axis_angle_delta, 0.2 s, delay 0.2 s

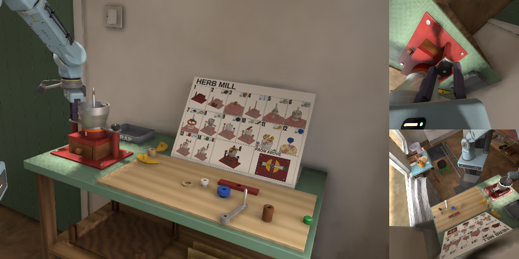R 326 503 123, 0 0 -100, -26 96 0, 33. Base. Camera 410 -625 429, 29 91 -30, 96 -28 7

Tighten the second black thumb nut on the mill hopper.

position: -1.0 -1.1 0.0; rotation: 0.00 0.00 1.00 53.1
base: 0.0 0.0 0.0
